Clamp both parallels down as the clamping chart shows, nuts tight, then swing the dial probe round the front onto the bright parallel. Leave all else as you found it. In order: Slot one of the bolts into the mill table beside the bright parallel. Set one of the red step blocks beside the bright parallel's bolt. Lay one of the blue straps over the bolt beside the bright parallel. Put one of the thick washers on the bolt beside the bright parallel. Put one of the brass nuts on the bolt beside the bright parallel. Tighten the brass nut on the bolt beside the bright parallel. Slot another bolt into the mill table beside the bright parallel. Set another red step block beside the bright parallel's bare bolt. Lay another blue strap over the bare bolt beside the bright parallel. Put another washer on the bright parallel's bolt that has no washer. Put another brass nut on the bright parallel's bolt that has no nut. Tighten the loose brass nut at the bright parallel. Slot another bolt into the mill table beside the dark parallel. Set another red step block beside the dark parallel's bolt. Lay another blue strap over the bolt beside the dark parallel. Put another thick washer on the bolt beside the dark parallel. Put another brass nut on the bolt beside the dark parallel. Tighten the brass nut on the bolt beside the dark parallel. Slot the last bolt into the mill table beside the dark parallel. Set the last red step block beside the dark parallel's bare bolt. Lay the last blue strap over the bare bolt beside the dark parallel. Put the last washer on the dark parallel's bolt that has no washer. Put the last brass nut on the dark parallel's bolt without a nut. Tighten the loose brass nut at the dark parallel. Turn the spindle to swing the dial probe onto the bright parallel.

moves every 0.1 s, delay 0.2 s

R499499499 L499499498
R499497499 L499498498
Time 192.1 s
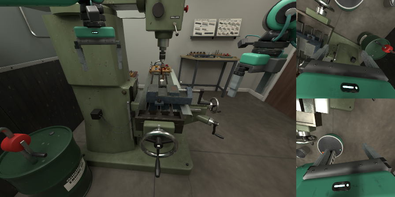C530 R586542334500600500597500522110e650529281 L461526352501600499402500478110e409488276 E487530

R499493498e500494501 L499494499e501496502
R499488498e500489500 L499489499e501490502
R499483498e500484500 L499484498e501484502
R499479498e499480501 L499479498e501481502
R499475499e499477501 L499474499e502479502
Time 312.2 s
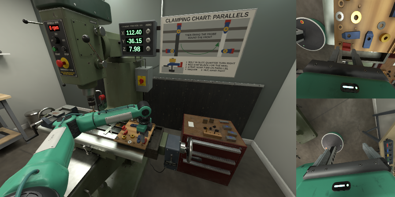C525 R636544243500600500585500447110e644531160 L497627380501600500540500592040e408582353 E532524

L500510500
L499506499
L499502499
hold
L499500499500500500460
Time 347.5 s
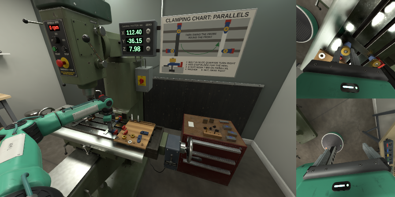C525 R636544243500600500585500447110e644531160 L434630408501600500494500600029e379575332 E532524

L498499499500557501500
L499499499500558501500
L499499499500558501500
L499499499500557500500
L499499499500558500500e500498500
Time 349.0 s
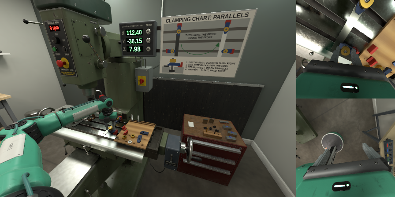C525 R636544243500600500585500447110e644531160 L434630408500600500599500515037e379575332 E532524

L500499499500444500500e500498500
L500499499500444499500
L500499499500444499500
L500499498500444500500
L500499499500444500500
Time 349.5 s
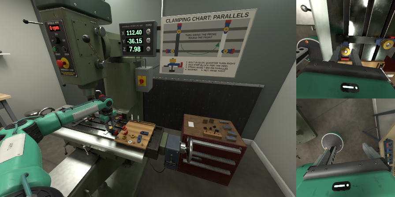C525 R636544243500600500585500447110e644531160 L434630408500600500535500593037e379575332 E532524

L500499499500444500500
L500499499500444500500
L500499499500444500500
L500499499500444499500
L500499499500443499500
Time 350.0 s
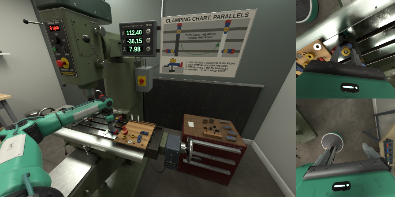C525 R636544243500600500585500447110e644531160 L434630408500600500436500577037e379575332 E532524

L499499498500443500500
L500499498500443500500e500498500
L500499499500444499500
L500498499500444499500
L500499499500444500500
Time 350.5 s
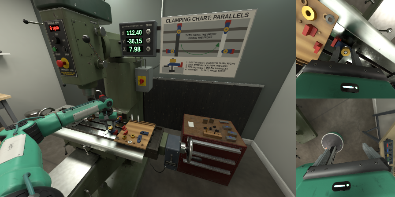C525 R636544243500600500585500447110e644531160 L434630408500600500404500470037e379575332 E532524

L500499499500444500500
L500499499500444500500
L499499499500444500500
L500499499500443500500
L500499499501443499500
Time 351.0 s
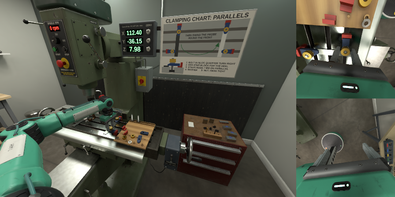C525 R636544243500600500585500447110e644532160 L434630408500600500478500402037e380576333 E532524

L500499499501448499500e500497501
L499499498500468500500
L500498499500488500500
L500499499
hold
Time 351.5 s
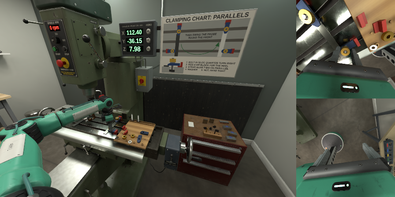C524 R636544243500600500585500447110e644531161 L434630408500600500549500413037e379575332 E532524

hold
hold
L500499499500500500463
hold
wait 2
L499499499500513500500
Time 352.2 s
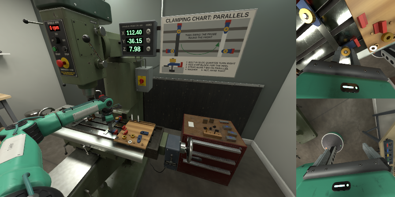C525 R636544243500600500585500447110e644531160 L434630408500600500549500413029e379575332 E532524

L499499499500536501500
L499499498501551501500
L499499498501556500500
L499499499500556500500
L500499499499556501500
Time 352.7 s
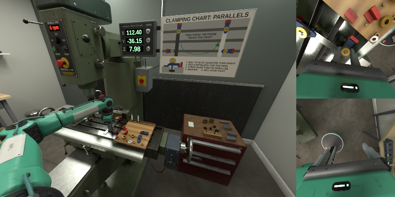C525 R636544243500600500585500447110e644531160 L434630408500600500505500400029e379575332 E532524

L500499499500556501500
L500499499500557500500
L500499499500556500500
L500499498500556501500
L500499498500557501500
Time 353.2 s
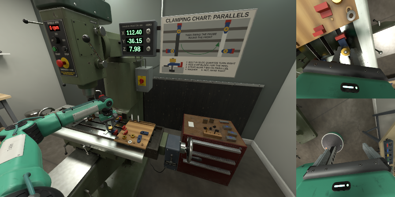C525 R636544243500600500585500447110e644531160 L434630408500600500415500447029e379576332 E532524

L500499498500557500500e501496502
L500499498499556500500
L500499498499556500500
L500499498500557501500
L500499498500556501500
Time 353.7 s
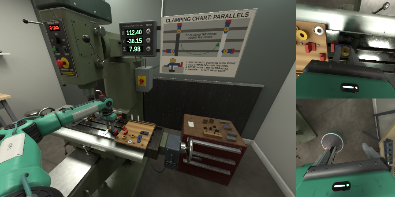C525 R636544243500600500585500447110e644531160 L434630408500600500418500557029e379575332 E532524

L499499498499556500500
L499499498499557500500
L499499498500556501500
L499499498500556501500
L499499498499556501500
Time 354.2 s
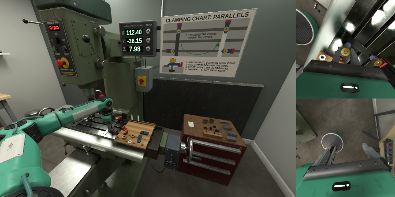C525 R636544243500600500585500447110e644531160 L434630408500600500499500600029e379575332 E532524

L499499498499556501500
L499499498500556501500
L499499498500556501500
L499499498499557501500e501498501
L499499499499556501500
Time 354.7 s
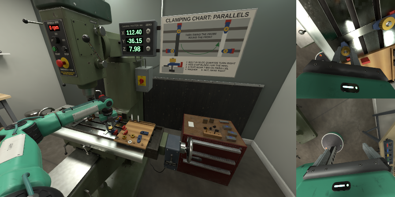C525 R636544243500600500585500447110e644531160 L434630408500600501587500550029e379575332 E532524

L499499499499544500510
L499499498500521500508
hold
hold
L500499500500487500500
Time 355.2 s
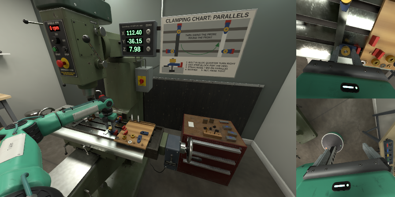C525 R636544243500600500585500447110e644531160 L434631408500600500596500470037e379575332 E532524

L500499500500465500500
L500499499500450500500
L500499499500444500500
L500498499501443500500
L500499499501443500500
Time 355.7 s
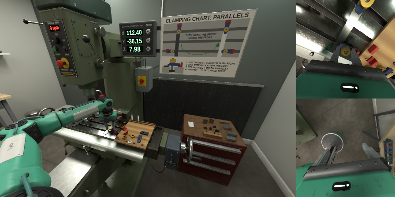C525 R636544243500600500585500447110e644531160 L434631408500600500597500524037e379575333 E532524

L500499498500444499500
L500499498500444499500
L499499499500444500500e500498500
L499499499500444500500
L500498500500444499500
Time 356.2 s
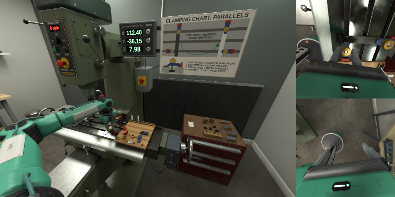C525 R636544243500600500585500447110e644531160 L434630408500600500535500594037e379576332 E532524

L500499499500444499500
L500499499500444500500
L500499499500444500500
L500499499500444500500
L500499498500444500500
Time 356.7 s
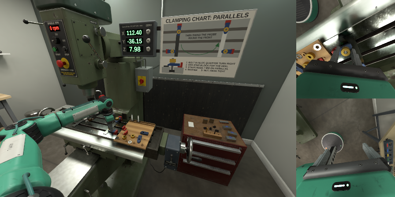C525 R636544243500600500585500447110e645532160 L434631408500600500436500577037e379575332 E532524

L500499498500444499500
L500499499500443499500
L499499499500444500500e501497502
L500499499500444500500
L500498499501444500500
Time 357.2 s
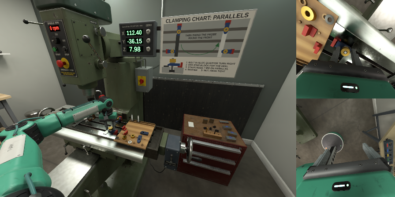C524 R636544243500600500585500447110e644532160 L434631408500600500402500482037e379576332 E532524

L500499498501443500500
L499499499500443499500
L499499499500444499500
L500499499500444500500
L500499499500444500500
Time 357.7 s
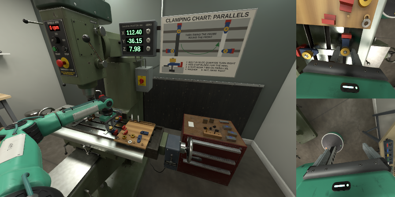C524 R636544243500600500585500447110e644531161 L434630408500600500469500405037e379575332 E532524

L500499499501456500500
L500499499501479500500
hold
hold
L500499499500500500463
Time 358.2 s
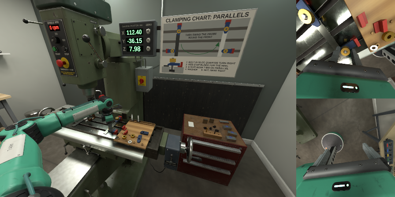C525 R636544243500600500585500447110e644531160 L434630408500600500548501412037e379576332 E532524

hold
hold
hold
L500499498500504500500
L500499498500524500500
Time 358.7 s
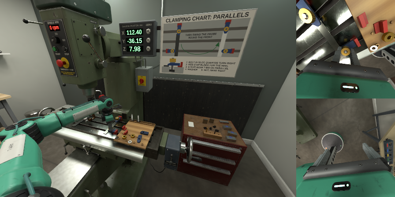C525 R636544243500600500585500447110e644531160 L434630408500600500548500412028e379576332 E532524

L500499498499545500500
L500499498499554500500
L500499498499556500500
L500499498500556500500
L500499498500556500500e501499501
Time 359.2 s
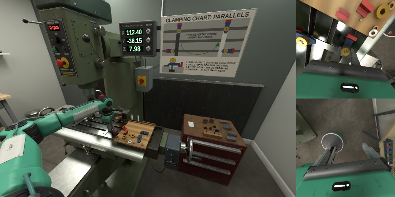C525 R636544243500600500585500447110e644531160 L434630408500600500484500401028e379576332 E532524

L500499498499557500500
L500499498499557500500
L500499498499556501500
L500499498500556501500
L500499498500556500500
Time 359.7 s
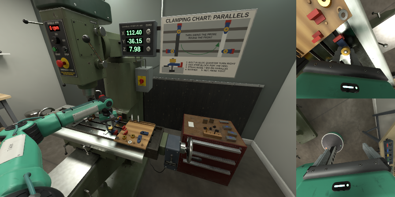C525 R636544243500600500585500447110e644531160 L434631408500600500403500476028e379576332 E532524

L500499498499557500500
L499499498499556501500e502497503
L499499498500556501500
L499499498500556500500
L499499498500557500500
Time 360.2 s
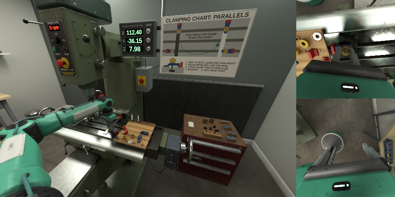C525 R636544243500600500585500447110e644531160 L434630408500600500424500565028e379575332 E532524

L499499498500556501500
L499499498500556501500
L500499498500556501500
L499499499500557501500
L499499499500557500500
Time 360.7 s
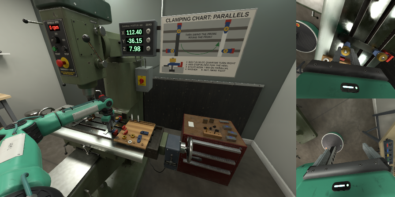C525 R636544243500600500585500447110e644531160 L434630408500600500530500595028e379575332 E532524

L499499499500556500500
L500499499500556500500
L500499499500557500500
L500499499500557500500
L500499499501552500510
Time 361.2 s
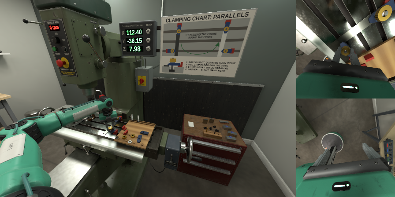C525 R636544243500600500585500447110e644531160 L434630408500600499598500520028e379575333 E532524

L500499498501532500509
L500499498500512500500
hold
L500499500500496500500
L500499499500476500500e500497500
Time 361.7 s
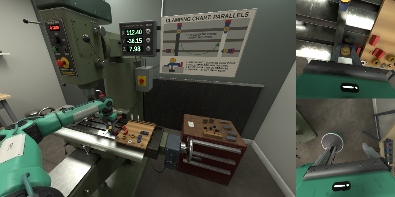C524 R636544243500600500585500447110e644531161 L434630408500600500595500470037e379575332 E532524

L500499499500455500500
L500498499500446500500
L500500499500444500500
L500499499500444500500
L500499499500444500500
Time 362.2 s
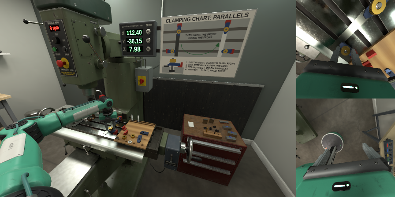C524 R636544243500600500585500447110e644531160 L434631408500600500589500546037e379575333 E532524

L500499499500444500500
L499499499500444500500
L499499499500444500500
L500499499500444500500
L500499498500444500500e501497502
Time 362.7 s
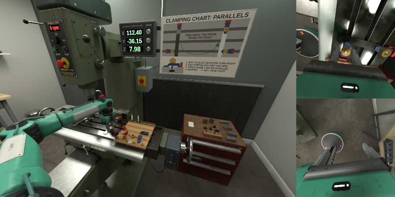C525 R636544243500600500585500447110e644531160 L434631408500600500515500599037e380576333 E532524

L500499498500444500500
L500498499501443500500
L500499499500443500500
L499499499500444499500
L500499499500444499500
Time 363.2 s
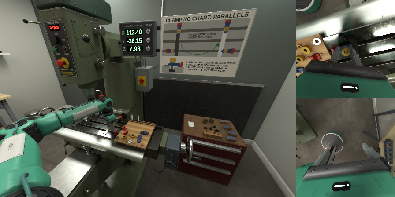C525 R636544243500600500585500447110e644531161 L434630408500600500421500561037e379575332 E532524

L500499499500444500500
L500499499500443500500
L500499499500444500500
L500499499500444500500
L500499499500443500500
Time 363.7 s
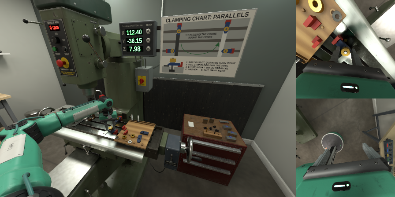C525 R636544243500600500585500447110e644531161 L434631408500600500412500452037e379576332 E532524

L500499499500444499500
L500499498500444499500e500499500
L499499498500444500500
L499498499500444500500
L500499499500448500500
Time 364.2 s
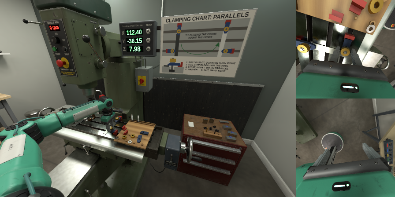C525 R636544243500600500585500447110e644531160 L434631408500600500500500400037e379576332 E532524

L500499499500467500500
hold
hold
hold
L500499499500500500463
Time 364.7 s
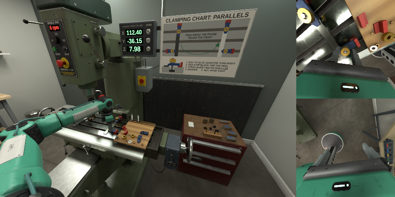C525 R636544243500600500585500447110e644531160 L434631408500600500548500412037e380576332 E532524

hold
hold
hold
L500499499501513500500
L500499499501535500500
L500499499501550501500
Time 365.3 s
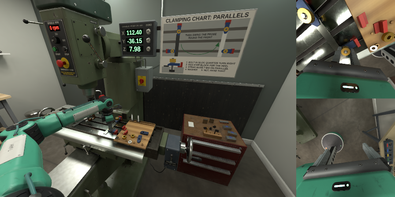C525 R636544243500600500585500447110e644531160 L434631408500600500546499411028e380576332 E532524

L500499499500555501500e500497500
L500499499500557500500
L500499499500557500500
L500499498500556500500
L500499498500556500500
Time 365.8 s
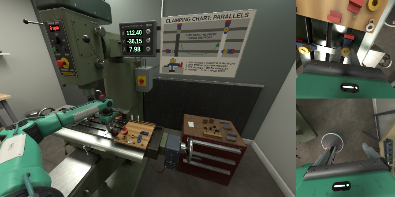C525 R636544243500600500585500447110e644532160 L434631408500600500454500411028e379576332 E532524

L500499498499556500500
L500499498499557501500
L500499498500556501500
L499499498500556500500
L499499498499556500500
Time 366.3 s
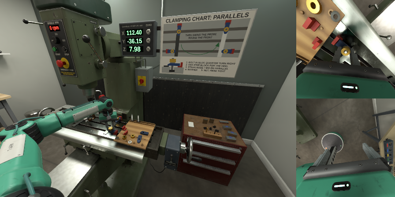C525 R636544243500600500585500447110e644531160 L434631408500600501401500487028e379576332 E532524

L499499498499556501500
L499499498500556501500
L499499498500557501500
L499499498500556501500e502498503
L499499498500556501500
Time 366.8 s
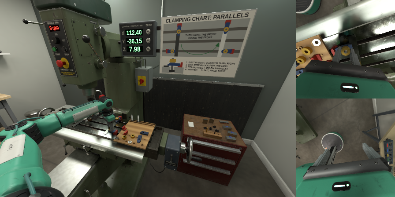C525 R636544243500600500585500447110e644531160 L434631408501600501440500580028e379576332 E532524

L499499498500556501500
L499499499500556501500
L499499499500556501500
L499499499500556501500
L499499499500556501500
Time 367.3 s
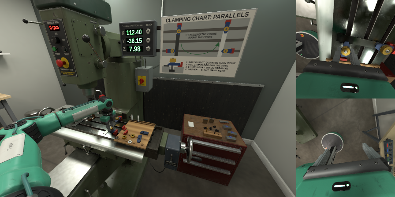C525 R636544243500600500585500447110e644531160 L434631408501600501540499592028e379575332 E532524

L499499499500556501500
L499499499500556501500
L499499499500556501500
L500499499500544500510
L500499499500521500509
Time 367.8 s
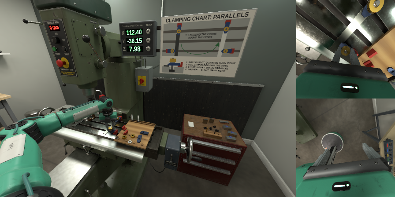C525 R636544243500600500585500447110e644531160 L434631408500600500600500499028e379575333 E532524

hold
hold
L500499498500487500500e500498500
L500499498500465500500
L500498499501449500500
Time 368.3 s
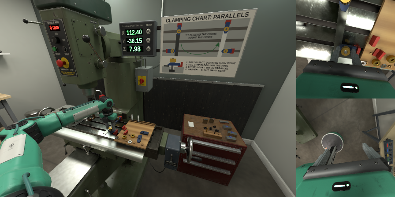C525 R636544243500600500585500447110e644531160 L434631408500600500595500470037e380575333 E532524

L500499499501444500500
L499499499500443499500
L499499499500444499500
L500499499500444500500
L500498499500444500500e501499501
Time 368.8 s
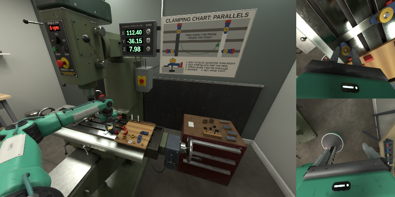C525 R636544243500600500585500447110e644531160 L434631408500600500578500563037e379575332 E532524

L500499499500444500500
L500499499500444500500
L500499499500443500500
L500499499501444499500
L500499499501444499500
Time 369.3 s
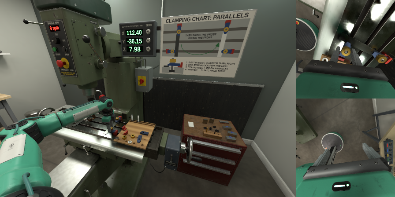C524 R636544243500600500585500447110e644531160 L434631408500600500483500599037e380576333 E532524

L500499499500444500500
L500499499500444500500
L500499499500444499500e501497502
L499499498500444499500
L499498499500444499500
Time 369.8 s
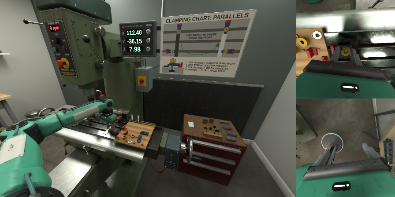C524 R636544243500600500585500447110e644531160 L434631408499600500410499543037e380576333 E532524

L500499499500444500500
L500499499500444500500
L500499499500444499500
L500499499501444499500
L500499498501444500500
